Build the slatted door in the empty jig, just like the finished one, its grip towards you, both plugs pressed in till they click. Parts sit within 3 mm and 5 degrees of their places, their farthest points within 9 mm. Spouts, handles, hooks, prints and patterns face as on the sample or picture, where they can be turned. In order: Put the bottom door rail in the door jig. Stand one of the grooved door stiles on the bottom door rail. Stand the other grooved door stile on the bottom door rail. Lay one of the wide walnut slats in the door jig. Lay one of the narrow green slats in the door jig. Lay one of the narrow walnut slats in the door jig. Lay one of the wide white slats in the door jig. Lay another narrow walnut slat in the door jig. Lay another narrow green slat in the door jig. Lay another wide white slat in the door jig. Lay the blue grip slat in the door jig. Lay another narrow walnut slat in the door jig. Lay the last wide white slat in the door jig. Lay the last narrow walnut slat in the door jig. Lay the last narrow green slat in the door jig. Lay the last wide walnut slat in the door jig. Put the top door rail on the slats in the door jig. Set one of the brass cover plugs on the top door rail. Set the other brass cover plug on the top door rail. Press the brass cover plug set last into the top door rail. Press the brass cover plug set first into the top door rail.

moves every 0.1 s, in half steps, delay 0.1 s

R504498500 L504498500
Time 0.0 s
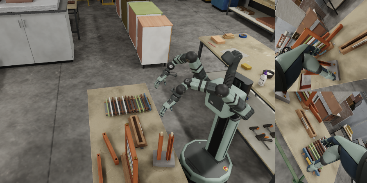C537 R558784651500600500413501451080t513490603i518589604m503590605r489590602e608696628 L557764546500600500587500549081t513510603i518411604m503411605r489410602e643710539

hold
Ri501500500r500491501
Rm501500500r500464495
Ri502500500m502500500r502446473
Rr502456456
Rr502479460
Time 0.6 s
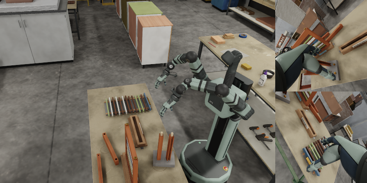C537 R558784651501600500413501451080t513490603i519589604m504590605r489554597e608696628 L557764546500600500587500549081t513510603i518411604m503411605r489410602e643710539

hold
hold
R500500498i500499501r500500497 L505498495
R485510492500492500500t500503501i500494501m500496500 L516494480500502500500
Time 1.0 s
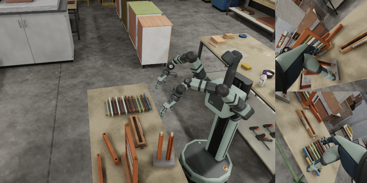C537 R558784651501600500413501451080t513489603i520589604m505590605r491533558e608696628 L557764546500600500587500549081t513510603i518411604m503411605r489410602e643710539

R466524484500484500500t500507501i500490501m500493500 L527490460500504500500
R443538477500476502500t500510501i500489500m500490500 L538484435500506500500
R426546473500468502500t500511500m500489500 L548480417500508500500
R420552470500464502500t500511500i500494499m500489500 L555478410500508500500
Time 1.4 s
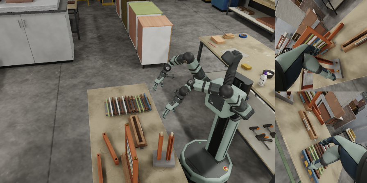C537 R553788649501600500418501443076t513494604i520580607m505585605r491533556e601700631 L561763540500600500588500547081t513510603i518411604m503411605r489410602e649706530

R417554468500464502500t500511500i500493500m500489500 L559476408500508500500
R415554468498466502500t500506500i500495500m500495500 L559474408500510500500
R417552468498470502500t500505500i500495500m500495500 L557476408502510500500
R419552462500478502500t500501500i500499500m500499500 L559476406500508498500e560504434
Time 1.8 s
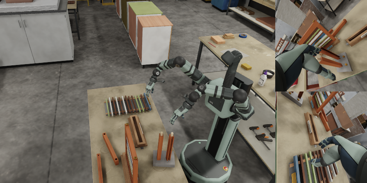C537 R534800642501600501436501423051t513507605i520571605m505571605r491533555e587714638 L572758520500600500591500541081t513510603i518411604m503411605r489410602e663702512

R420550458500488502500t501513499i500494500m500493499r500500499 L557476408500508498500
R421548451500500502500t500501500i500499500m500499500r500501500 L557478408500508500500
R423546445500510502500t500506500i500496500m500496500 L559476408500508500500
R428542438500520502500t499497500i500501500m500501500r500500501 L559476408500510500500
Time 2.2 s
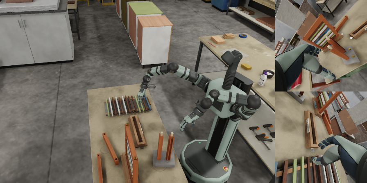C537 R513814631501600500447500415038t513515604i520566605m505566605r491534555e577731642 L586752498500600500594500534081t513510603i518411604m503411605r489410602e678703499

R433538432500528502500 L557476408500510500500
R442532421500534502500i500501500m500501500 L557476408500508500500
R455522413498536502500 L557478408500508498500
R470510407498538502500t500499500 L557476408500508498500
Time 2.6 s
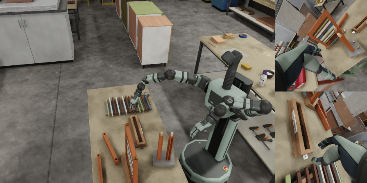C537 R499823616501600500432501427041t512513604i520567605m505567605r491534556e573743635 L599747478499600500596501527081t513510603i518411604m503411605r489410602e691705493

R483500409500538500500 L555476410500508500500
R491496414500536500500 L556478414500508500500
R496494420500532502500 L553478421500508500500
R499494440500524502500 L539482441498506500500
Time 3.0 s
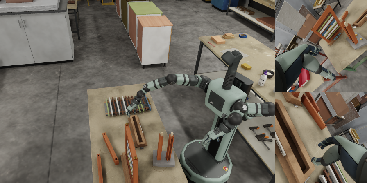C537 R494825599501600500416501446042t512512604i520567605m505567605r491534556e575743620 L610743460500600501598500522081t513510603i518411604m503411605r489410602e696707490

R499496460500518500500 L526488463498504500500
R500498484 L512492484
R502498498
hold
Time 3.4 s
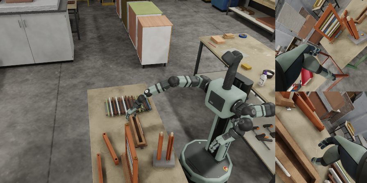C537 R493824586500600500408500461042t512512604i520567605m505567605r491534556e577743612 L618740448499600500598501518081t513510603i518411604m503411605r489410602e695707491

hold
L502500502
hold
R502498504
L504500503
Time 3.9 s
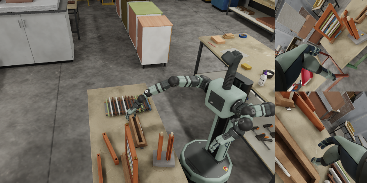C537 R493824586500600500408500461042t512512604i520567605m505567605r491534556e577743612 L618740448500600500598500518081t513510603i518411604m503411605r489410602e695707491

hold
hold
hold
R502498502
B504502500
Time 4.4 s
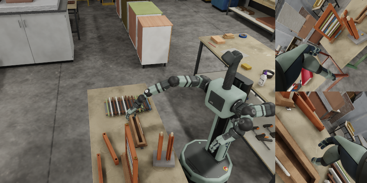C537 R493824587500600500408500461042t512512604i520567605m505567605r491534556e577743612 L618740448500600500598500518081t513510603i518411604m503411605r489410602e696707490

B512504501
B521507502
B529511503
B535514503
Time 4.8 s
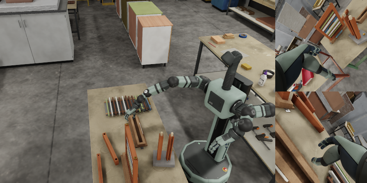C537 R491824583500600500408500460042t512512604i520567605m505567605r491534556e573743608 L616740444499600500598501518081t513510603i518411604m503411605r489410602e692707487

L502500498 B541516504
B546517504
B548518504
B549518505
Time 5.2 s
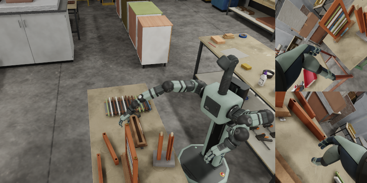C537 R478824565500600500409500459042t512512604i520567605m505567605r491534556e561743592 L605740428500600500598500519081t513510603i518411604m503411605r489410602e682707472

B550518505
B548518504
B545517504
B541515504
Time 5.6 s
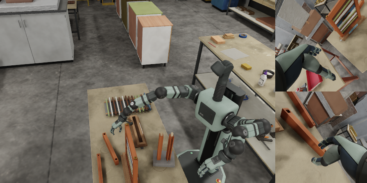C537 R464824544500600501409500458042t512512604i520567605m505567605r491534556e547743572 L592740409500600500598500521081t513510603i518411604m503411605r489410602e669707454

B536513503
B529511502
B521508502
B513505502
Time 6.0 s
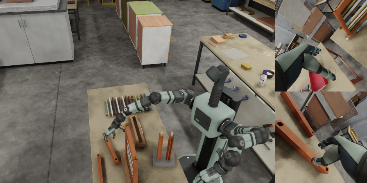C537 R453824528500600501410500457042t512512604i520567605m505567605r491534556e536742557 L583741394500600500598500521081t513510603i518411604m503411605r489410602e659706440

hold
R505496505
hold
hold
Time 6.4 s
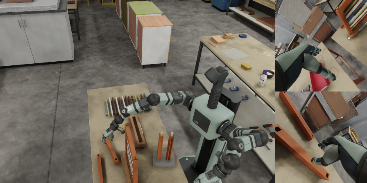C537 R451824525500600501410500457042t512512604i520567605m505567605r491534556e534742554 L582740391500600500598500522081t513510603i518411604m503411605r489410602e658706438

hold
hold
hold
hold
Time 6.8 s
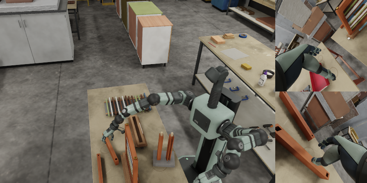C537 R451824525500600501410500457042t512512604i520567605m505567605r491534556e534743554 L581740391500600500598500522081t513510603i518411604m503411605r489410602e657707438

hold
hold
R504518501
R506536503500502498500
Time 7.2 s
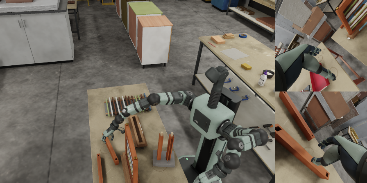C537 R451824525500600500410500457042t512512604i520567605m505567605r491534556e534742554 L581740392500600500598500522081t513510603i518411604m503411605r489410602e657707437

R504540503
R502534502500500500500
R502520502
R502506502
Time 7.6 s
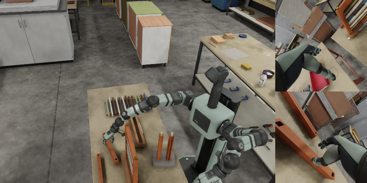C537 R452832525501600501410501457042t512512604i520567605m505567605r491534556e533748554 L581740391500600500598500522081t513510603i518411604m503411605r489410602e657707437

R502498502
hold
hold
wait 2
R506508501
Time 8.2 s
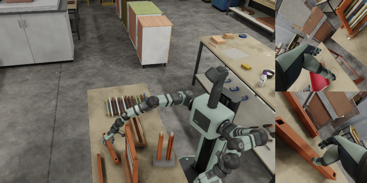C537 R452833525501600501410501457042t512512604i520567605m505567605r491534556e533749554 L581740391500600500598500522081t513510603i518411604m503411605r489410602e657707437

R510518501502498500500
R508524499
R504526501
R504526501
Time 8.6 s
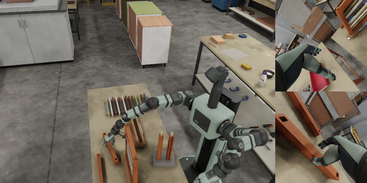C537 R453837525501600502410502456042t512512604i520567605m505567605r491534556e532751553 L581740391500600500598500522081t513510603i518411604m503411605r489410602e657707437

R502522502
R502512502
hold
hold
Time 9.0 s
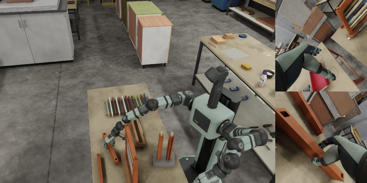C537 R453842525501600502410502456042t512512604i520567605m505567605r491534556e532755553 L581740392500600500598500522081t513510603i518411604m503411605r489410602e657707437

Rt500502500i500498500m500499500
Rt500505500i500495500m500495500
hold
Rt500504500i500495500m500495500
Rt500504500i500495500m500495500
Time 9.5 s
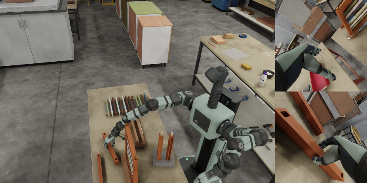C537 R453842525501600502410502456035t512516604i520563605m505563605r491534556e532755553 L581740392500600500598500522081t513510603i518411604m503411605r489410602e657707437

Rt500504500i500495500m500495500
Rt500504500i500495500m500495500
Rt500504500i500495500m500495500
Rt500504500i500499500m500498500
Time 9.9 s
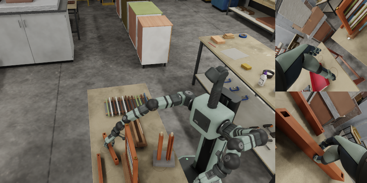C537 R453842525501600502410502456024t513520604i520557606m505557605r491534556e532755553 L581740391500600500598500522081t513510603i518411604m503411605r489410602e657707437

Rt500502499i500498499r500500499
Rt501508498i500495498m500496498r500500498
Rt501514496i499492498m500493497r500500497
Rt501515496i499492498m500493497
Rt501515496i499492498r500500498
Rm500493498r500500498
R502498502r500500498
Rr500500498
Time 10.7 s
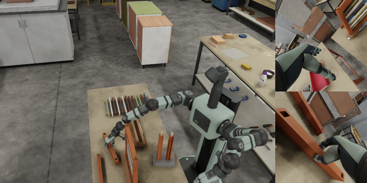C537 R453842525501600502410502456021t513521604i520555605m506555605r491534552e532755553 L581740392500600500598500522081t513510603i518411604m503411605r489410602e657707437

R502496502
R502486502r500500498
R502472502
R502456500
R502450502t502515496r500501498
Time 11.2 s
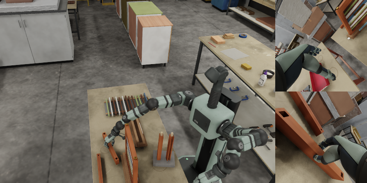C537 R453839525501600502410502457021t512521604i520555605m506556605r491534549e532752553 L581740391500600500598500522081t513510603i518411604m503411605r489410602e657707437

R502456502
R504470501
hold
R502492500r500501499
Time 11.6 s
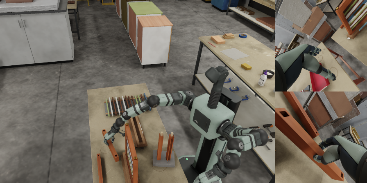C537 R453831525501600502410502457021t513521604i520555605m506556605r491535548e533746553 L581740392500600500598500522081t513510603i518411604m503411605r489410602e657707438

hold
R502496502
R502496502
R502490502e498502500 L502492504e492494499
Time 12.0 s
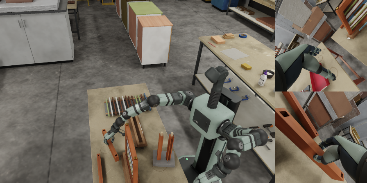C537 R453830525501600502410502457021t513521604i520555605m506556605r491536547e533745553 L581740391500600500598500522081t513510603i518411604m503411605r489410602e657707437

R502478502e498488500 L502478502e492482499
R502464502e498474500 L502464502e492468499
R504452501e498464500 L502454504e492458501
R504442501e500456500 L504446503e488454503
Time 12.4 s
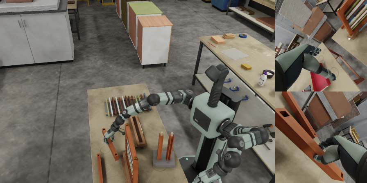C537 R453826525501600502410502457021t513521604i520555605m506556605r491536547e534741553 L581736391500600500598500522081t513510603i518411604m503411605r489410602e657702438

R502448502e498462500 L504452501e488458501
R502452502e498466502 L502456502e490460501
R502460502e498470502 L500460502e492462499
R502460502e498470500 L502462502e494462499
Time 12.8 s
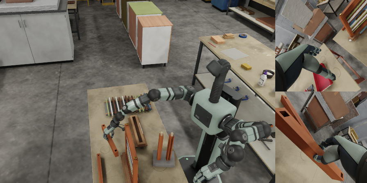C537 R453815525501600502410502457021t513521604i520555605m506556605r491536547e534731553 L581725391500600500598500522081t513510603i518411604m503411605r489410602e656693438

R504460501e498470500 L502462504e494462499
R504456501e498468500 L502458504e492462499
R502454502e498466500 L502458504e492462499
R502458502e498470502 L502462504e494462499
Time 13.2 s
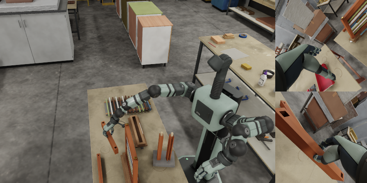C537 R453807525501600502410502457021t513521604i520555605m506556605r491536547e534722553 L581716391500600500598500522081t513510603i518411604m503411605r489410602e656684438

R502460502e498472502 L502462502e494464499
R502464502e498472500 L504464501e494464497
R504472501e496480500 L502474504e499468492
R504484501 L502486502e497482494
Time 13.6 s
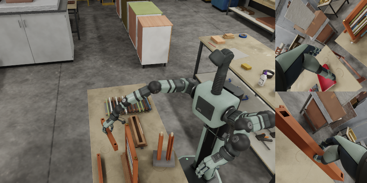C537 R453799525501600502410502457021t513521604i520555605m506556605r491536547e534714553 L581709391500600500598500522081t513510603i518411604m503411605r489410602e657675438

L504496501
hold
hold
hold
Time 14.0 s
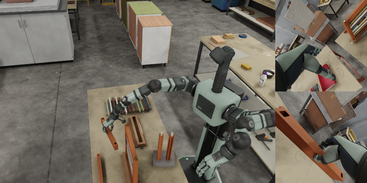C537 R453797525501600502410502457021t513521604i520555605m506556605r491536547e533712553 L581707391500600500598500522081t513510603i518411604m503411605r489410602e658673438

R508508517501504496500
R514522533503512492500
R523538552502520488500
R532546565504524483500
